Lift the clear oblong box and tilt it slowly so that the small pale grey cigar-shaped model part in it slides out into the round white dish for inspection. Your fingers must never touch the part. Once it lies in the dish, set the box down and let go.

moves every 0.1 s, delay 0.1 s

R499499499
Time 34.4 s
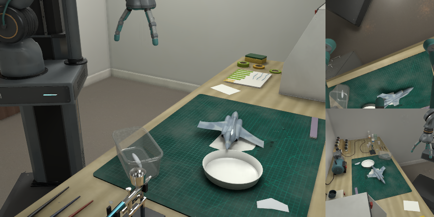C524 R484551509500600500600500507142t500418647i571541647m429541647e415450513

R499499496
R500500490499499500500
R500501478499498499500
R501502464498497499500
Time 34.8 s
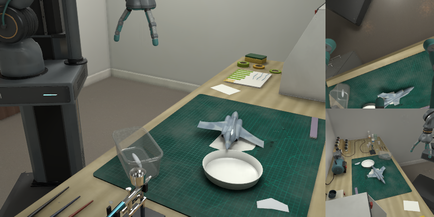C524 R484552507500600499600500508142t500418647i571541647m429541647e415450513

R501504451497496499500
R502505442496495499500
R503506437496494499500
R502506434496494499500
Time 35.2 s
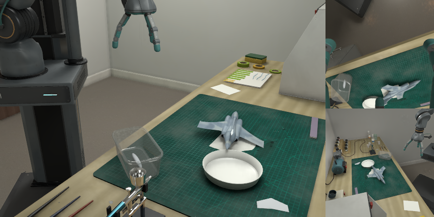C524 R485553490501600496599499513142t500418647i571541647m429541647e417451508

R502507434495495499500
R502508434495495499500
R503509435495494499500
R503510435495494499500
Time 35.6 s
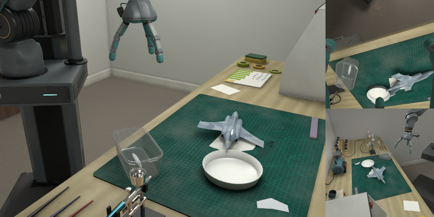C524 R486556466503600492598499520142t500418647i571541647m429541647e420454499

R502512435495494499500
R502514435495495498500
R502516436496495498500
R503519437495494498500
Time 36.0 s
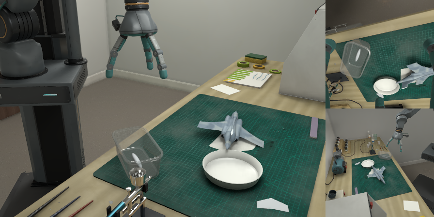C524 R487561442505599487596499527142t500418647i571541647m429541647e425460488

R503523440495494499500
R502528444495494499500
R501531454496495499500
R501532466496496499500
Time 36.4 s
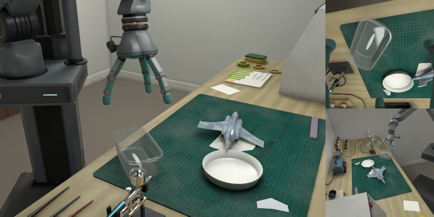C524 R488570420507598482594500534142t500418647i571541647m429541647e429468475

R501527480497497499500
R500520490
R499511497499499499500
R499505500
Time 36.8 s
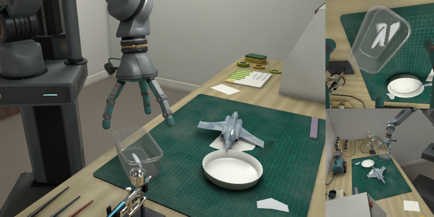C524 R488580413508598480593500538142t500418647i571541647m429541647e433475469

hold
hold
R499499500
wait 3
R498498500
hold
hold
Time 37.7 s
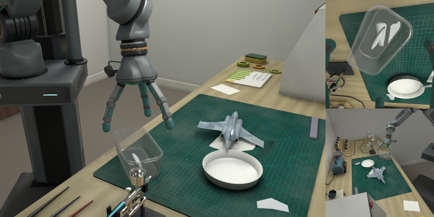C524 R488580413509598480593500538142t500418647i571541647m429541647e433475468

hold
R500506500
R502513500499501500500
R502522499
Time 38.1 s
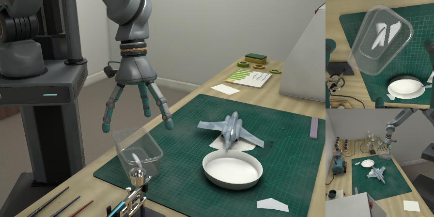C524 R488582413509598480593500538142t500418647i571541647m429541647e433476468

R502526499
R500529500
R500527501
R499523501
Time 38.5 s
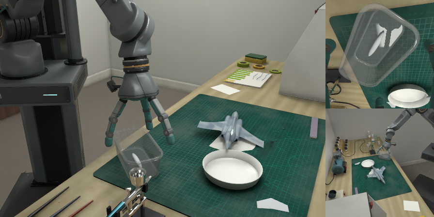C524 R489591412508597479593500537142t500418647i571541647m429541647e436480466

R499517500t500505500i496498500m504498500
R499511500
R499506500t500504500i496498500m504498500
R499503500t500503500i497498500m503498500
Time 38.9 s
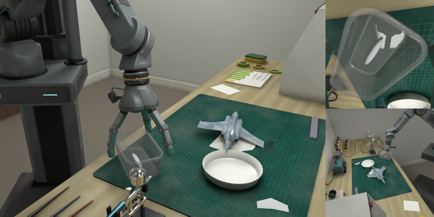C524 R489598413508597479593500537138t500423647i567539647m433539647e438484464

Rt500503500i497498500m503498500
Rt500501500i500499500m500499500
Rt500503501i495497501m505497501
Rt500503500i497498500m503498500
Rt500503499
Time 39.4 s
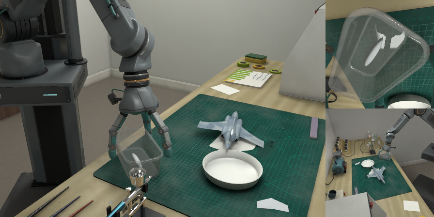C524 R489598412508597479593500537131t500426647i564536647m436536647e439485464

Rt500503499i498499499m502499499
Rt500503499i497499499m503499499
Rt500503500i497499499m503499499
Rt500504500i496498500m504498500
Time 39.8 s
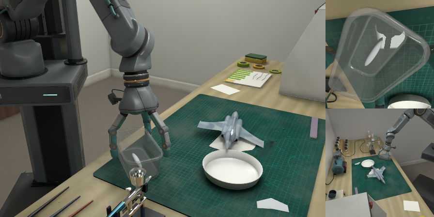C524 R489598412508597479593500537120t500431646i558534647m441534647e439485464

Rt500499500i495497500m505497500
Ri495497500
Ri496497500m505497500
Ri495497500m505496500
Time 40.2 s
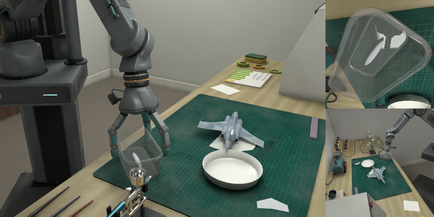C524 R489598412508597479593500537114t500430646i553531646m445532646e439485464

Ri495497500m505496500
Ri495497500m505496500
Ri500500501m505496500
Rm505496501
Ri501500500m505496501
Ri501500500
hold
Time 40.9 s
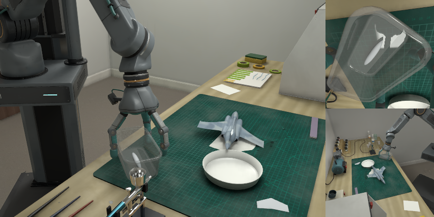C524 R489598412508597479593500537109t500428646i551529647m451530647e439485464

hold
Rt500509501i498499500m502497500
Rt500514501i492495500m508494500
Rt500518501i486492499m514490499
Rt500517501i485490499m516488499
hold
Ri490490499m511488499
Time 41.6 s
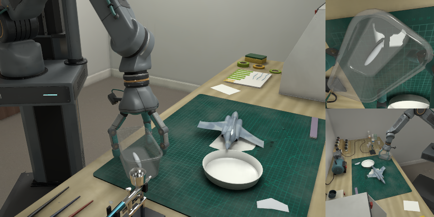C524 R489598412508597479593500537099t500435646i544530647m455531646e439485464

Ri491490499
hold
hold
R499495501i492488499m509487499
R500491500501500499500
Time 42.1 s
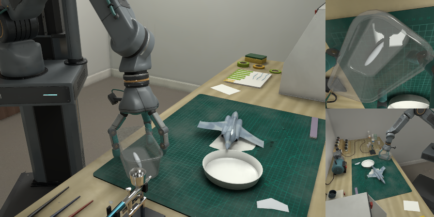C524 R489598412508597479593500537099t500435646i544530647m456531646e439485464

R501485500502501497500
R503481499503503495500
R505476499505505494500
R507473498507508494500
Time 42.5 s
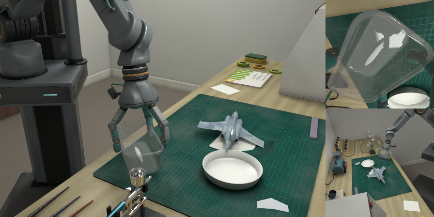C524 R490593412512597481594495535099t500435646i544530647m456531646e437482464

R509474498510512494500i493487499
R511478497511516495500
R512484497512518497500
R514489497512519498500
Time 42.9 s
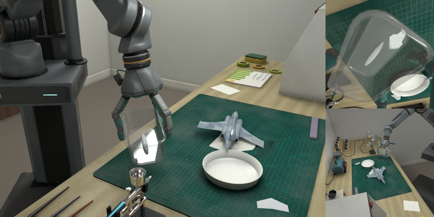C524 R494585412516598490597486519099t500435646i544530647m456531646e435481463

R515491497512519499500m508486499
R516493496512519499500
R516493496512518498500
R517493496512518498500
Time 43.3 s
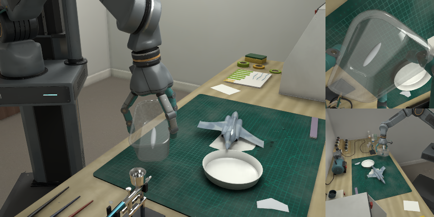C524 R500582411516599501598484493099t500435646i544530647m456531646e437487460

R517493496511519497500
R518493496511519496500
R518494495511519495500
R519494495511519495500i494487499
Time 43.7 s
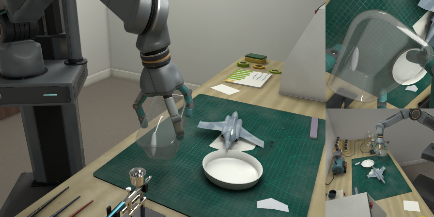C524 R507580409522597511593483467099t500435646i544530647m456531646e439494455

R519494495510519494500
R520494495510518493500
R520495494510518493500
R521496494509519492500m507485499
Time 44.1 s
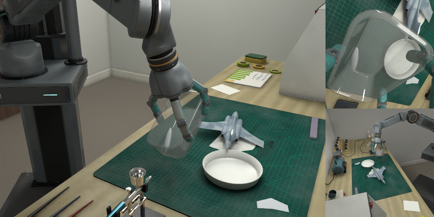C524 R514578407532593517581482445099t500434646i544530647m456531646e440501452

R521496493508519492500
R522496493508519491500
R523497492508519490500
R524497492507519490500
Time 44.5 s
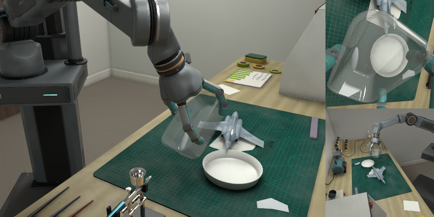C524 R523577405545587518564482425099t500434646i544530647m456530646e441506449

R525498492506519489500i495486499
R526498491505519489500
R526498491505519489500
R526498491504519489500
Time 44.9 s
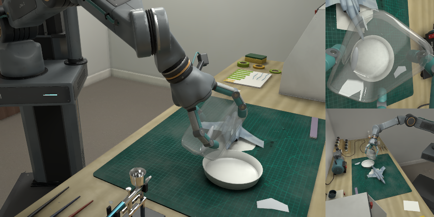C524 R533577401559580512542482411099t500434645i544529647m456530646e442509449

R525499492503518488500
R524500493502518488500
R522500494502516490500m506486500
R521500496501514492500
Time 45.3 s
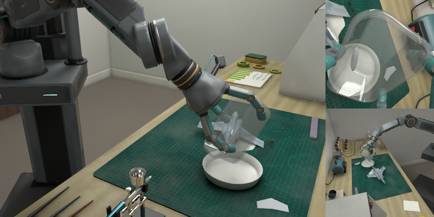C524 R542577398571570500518482403099t500434645i544529647m456530646e443510450

R517500497500510494500
R513499498500506495500
R508498499
hold
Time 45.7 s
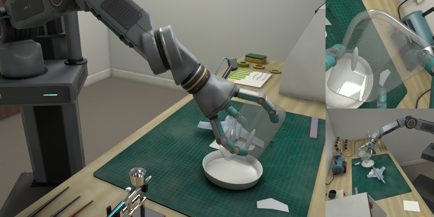C524 R549577396576565492505482402099t500434645i544529647m455530647e446511452

hold
hold
R501499502500500498500i496487500m506485499
R504500502500500495500
R508501502500500492500
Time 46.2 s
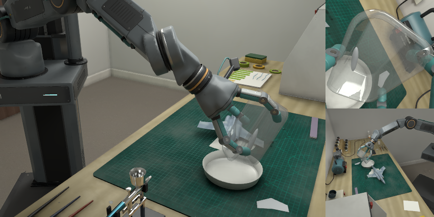C524 R550577396576564492505482402099t500434645i544529647m455530647e446512452

R511502502500500490500
R512502501500500489500
R511503501500500488500
R508504501501500487500
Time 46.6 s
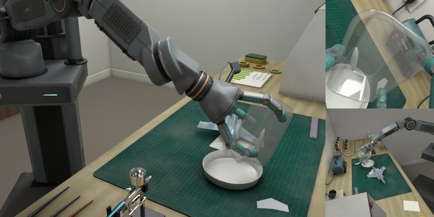C524 R554578397583556492503481402099t500434645i544529647m455530647e447515451

R505504501501500487500
R501504500500500488500
R499504500500500488500
R497503500500500488500
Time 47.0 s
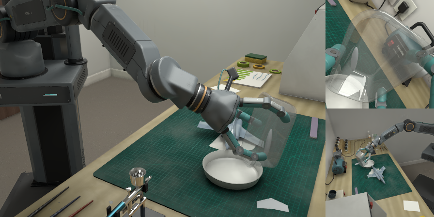C524 R557580397590542492500482402099t500434645i544529647m455530647e447520450

R495503500500500488500
R493502500500500488500
R491502500500499487500
R491500500500499487500
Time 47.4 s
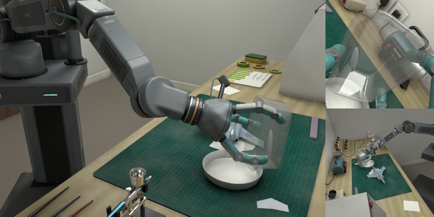C524 R555581397595529492498482402099t500434645i544529647m455530647e447522448

R490500500500499488500
R490499500500499488500
R490499500500499488500
R490498500500499488500
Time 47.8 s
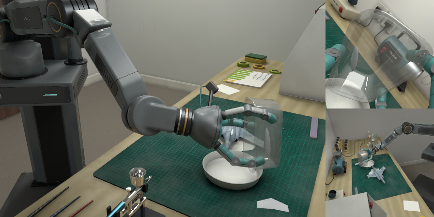C524 R552581397599514494496482402099t500434645i544529647m455530647e445526446

R491499500500499488500
R491500501500498490500
R493499501500498491500
R495499501500499494500
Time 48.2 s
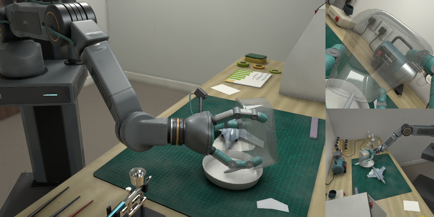C524 R549581396600500495495483402099t500434645i544529647m455530647e444531444

R497499501500500496500
hold
R498499501
hold
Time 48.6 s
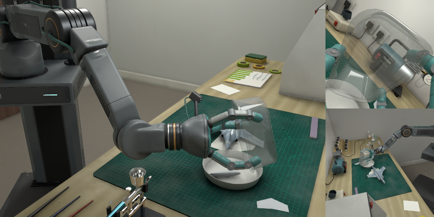C524 R548581397600494496495483402099t500434645i544529647m455530647e444534444

hold
R499498500
R499498500500499500500
R498496500498498501500
R496494501496497503500
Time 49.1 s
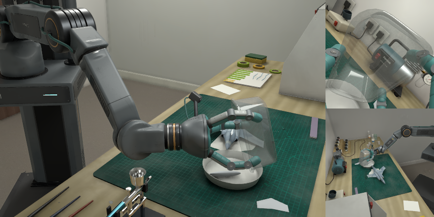C524 R548581396600494496495483402099t500434645i544529647m455530647e444534444

R494490501492494506500
R492487502489491509500
R489486502486489511500
R486486503485489512500
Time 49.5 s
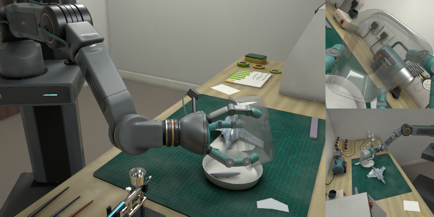C524 R547579397600501503503475403099t500434645i544529647m455530647e442531442

R482489504484489513500
R479492505484488513500
R477496506484488513500
R474498506485488513500
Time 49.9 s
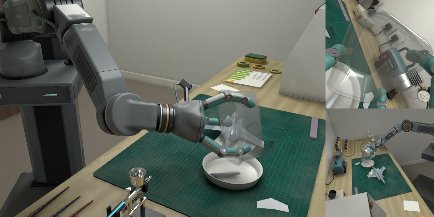C524 R541576399597518515521459411099t500434645i544529647m455530647e438522441

R472497507485488513500
R471496508485488513500
R470495508484488512500
R470495508484488512500
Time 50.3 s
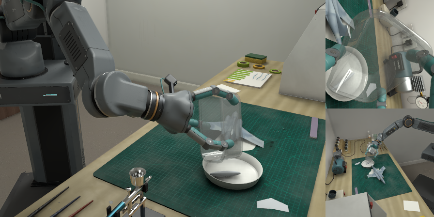C524 R531576401590537523541448425099t500434645i544529647m455530647e434512441

R470495508484488513500
R471495508485488513500
R470496509485488513500
R470498509485488513500
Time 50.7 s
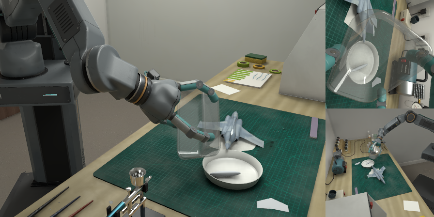C524 R521575404579555526559443443099t500434645i544529647m455530647e430502443

R470499509484488513500
R471500509484488513500
R472501509485488513500
R473502509485488513500
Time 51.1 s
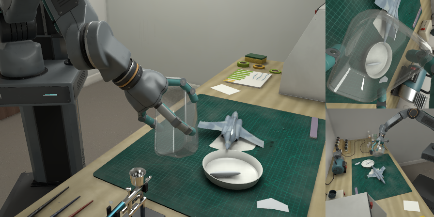C524 R510576407565572525575444464099t500434645i544529647m455530647e428492447

R474503508485488513500
R475504508484488513500
R478505507484489513500
R481505507484489513500
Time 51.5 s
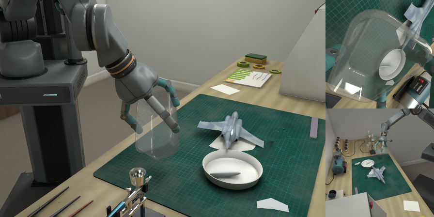C524 R500578409549585518587453486099t500434645i544529647m455530647e427485452

R483506506485488513500
R485508506485488513500
R487510505484488513500
R489511505484489513500
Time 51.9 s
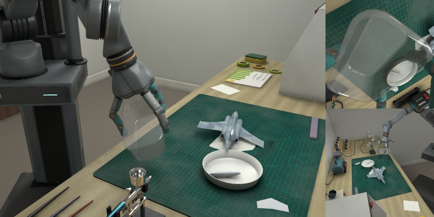C524 R493581411533594507594467508099t500434645i544529647m455530647e428480458

R491515504484489513500
R494518503485489512500
R496521502486489511500
R498523503487491510500
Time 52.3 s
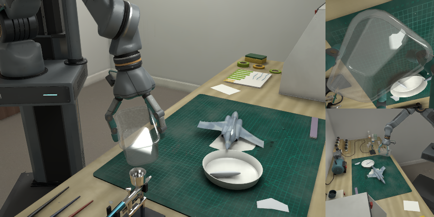C524 R490587412518598491595485526099t500434645i544529647m455530647e432480462

R499521502490493508500
R500517502494495505500
R499513501
R498510500499500501500
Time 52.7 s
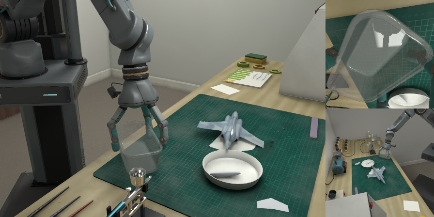C524 R489595412509598480593499537099t500434645i544529647m455530647e438483464

R499506500
R499504500
hold
hold
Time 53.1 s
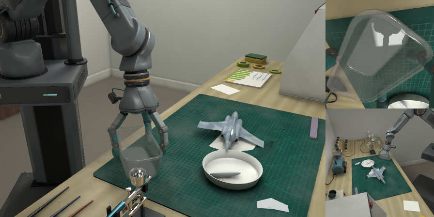C524 R489598412508597479593500537099t500434645i544529647m455530647e439485464

hold
Rt500512502i497490500m505489500
Rt500504501i499497500m502496500
Rt500499500i501501500m499501500
Rt500498500i503501500m497501500
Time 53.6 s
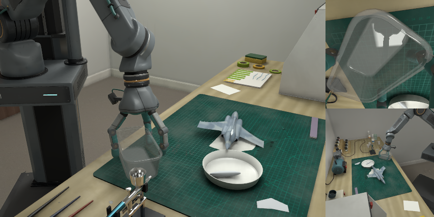C524 R489598412508597479593500537102t500432645i544530647m455531647e439485464

Rt500496500i505502500m495502500
Rt500488500i520508500m482507500
Rt500490500i522508498m479507499
Rt500497501i513504499m488503499
Rt500505501i502500499m498500499
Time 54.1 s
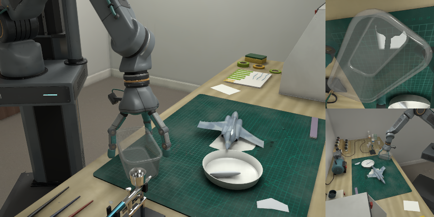C524 R489598412508597479593500537132t500421645i561537647m439537647e439485464

Rt500506501m502499500
Rt500499500i503502500m496502500
R499495500t500494500i507504500m492504500
R499489500t500493500
R499480500
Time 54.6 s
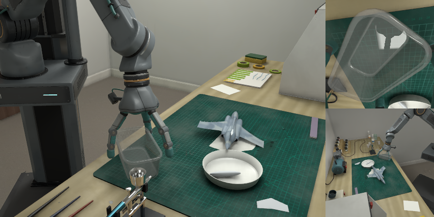C524 R489598412508598479593500537142t500420646i569540646m430541646e439485464

R499472501
R499463501
R500457501
R500456500
